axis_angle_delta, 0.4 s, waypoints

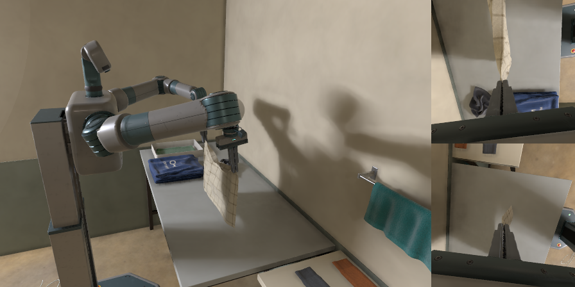R 590 -201 351, 14 0 -99, -99 -1 -14, 3. L 586 192 351, 14 1 -99, -99 -1 -14, 2. Base. Camera 100 -1212 900, 34 87 -36, 93 -36 2

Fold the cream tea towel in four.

right position: -0.4 -0.3 -5.0; rotation: 0.34 -0.91 -0.24 0.7; gripper: 0.1
left position: -0.3 0.1 -5.1; rotation: -0.09 -1.00 -0.03 1.0; gripper: 0.0
